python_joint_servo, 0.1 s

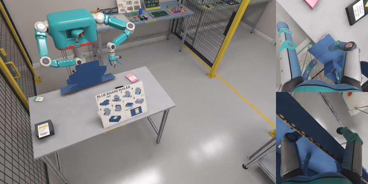R joints 48 20 -89 101 26 -81 5, 340 -52 858, 35 0 -94, -5 100 -2, 99, tips 0 -57 123, 56 0 123, 0 55 123, -57 0 123. L joints 46 68 -74 128 -134 66 86, 367 272 971, 30 -7 -95, 95 15 28, 47, tips 0 30 111, 94 0 110, 0 -30 111, -95 0 110. Torso joints 613. Base. Camera 1775 -200 2185, -59 33 -74, 44 90 5
right.servo_j([0.834, 0.355, -1.546, 1.755, 0.456, -1.417, 0.086])
right.gripper.move(0.099)
right.move_thumb(0.000, -0.057, 0.123)
right.move_index(0.056, 0.000, 0.123)
right.move_middle(0.000, 0.055, 0.123)
right.move_ring(-0.057, 0.000, 0.123)
left.servo_j([0.795, 1.195, -1.284, 2.238, -2.342, 1.155, 1.493])
left.gripper.move(0.047)
left.move_thumb(0.000, 0.030, 0.111)
left.move_index(0.094, 0.000, 0.110)
left.move_middle(0.000, -0.030, 0.111)
left.move_ring(-0.095, 0.000, 0.110)
torso.move(0.613)
base.move(0.000, 0.000, 0.000)

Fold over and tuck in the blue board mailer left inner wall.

right.servo_j([0.831, 0.349, -1.543, 1.715, 0.498, -1.394, 0.056])
right.move_thumb(0.000, -0.056, 0.123)
right.move_middle(0.000, 0.057, 0.124)
right.move_ring(-0.056, 0.000, 0.123)
left.servo_j([0.797, 1.193, -1.284, 2.233, -2.336, 1.154, 1.489])
left.move_index(0.096, 0.000, 0.108)
left.move_middle(0.000, -0.031, 0.112)
left.move_ring(-0.097, 0.000, 0.107)
